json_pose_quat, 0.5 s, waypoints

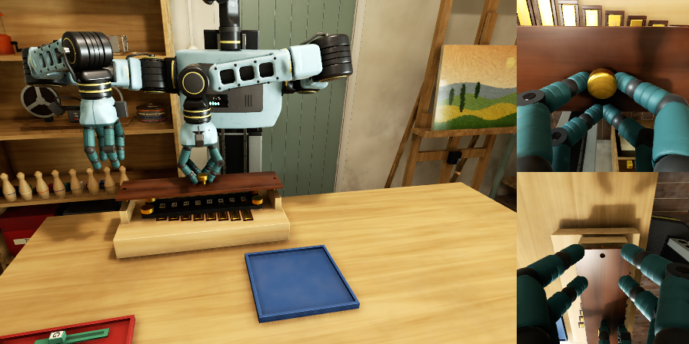R 434 -253 192, 0 0 -100, -99 -15 0, 33, tips 19 -25 131, 19 25 131, -19 25 131, -19 -24 131. L 386 -63 130, 0 0 -100, 15 -99 0, 18, tips 19 17 130, 19 -18 130, -19 -5 130, -19 5 130. Base. Camera 1083 46 442, -92 4 -40, 4 100 1
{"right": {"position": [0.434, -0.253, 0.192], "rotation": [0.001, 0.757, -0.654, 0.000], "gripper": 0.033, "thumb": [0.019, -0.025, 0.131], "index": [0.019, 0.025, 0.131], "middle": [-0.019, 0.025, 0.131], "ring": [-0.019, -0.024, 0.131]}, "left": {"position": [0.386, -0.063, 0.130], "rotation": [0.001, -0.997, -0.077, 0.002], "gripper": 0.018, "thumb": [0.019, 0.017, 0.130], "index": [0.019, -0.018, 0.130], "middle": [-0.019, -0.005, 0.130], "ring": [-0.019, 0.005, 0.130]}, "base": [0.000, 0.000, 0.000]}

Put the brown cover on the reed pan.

{"right": {"thumb": [0.018, -0.025, 0.131], "middle": [-0.019, 0.024, 0.131], "ring": [-0.019, -0.024, 0.130]}, "left": {"position": [0.386, -0.063, 0.125], "rotation": [0.010, -0.997, -0.073, 0.002], "gripper": 0.003, "thumb": [0.019, 0.001, 0.123], "index": [0.019, 0.006, 0.119], "middle": [-0.019, 0.016, 0.116], "ring": [-0.019, -0.016, 0.116]}}
